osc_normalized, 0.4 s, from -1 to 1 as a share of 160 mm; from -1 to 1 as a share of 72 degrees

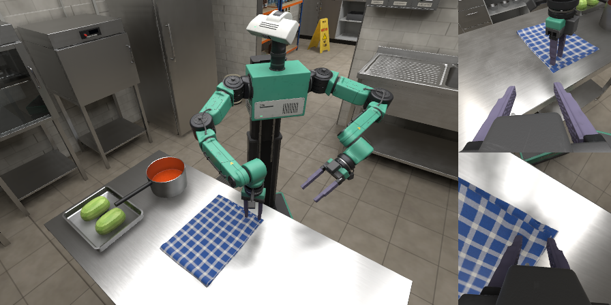R 509 -195 35, 0 0 -100, 38 93 0, 38. L 525 9 141, 25 -81 -53, -95 -30 0, 60. Camera 1131 -335 831, -79 8 -61, 13 99 -4

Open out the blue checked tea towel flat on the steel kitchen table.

[0.053, -0.002, 0.001, 0.003, -0.003, 0.533, 0.04, 0.000, 0.000, 0.000, 0.000, 0.000, 0.000, -0.50]
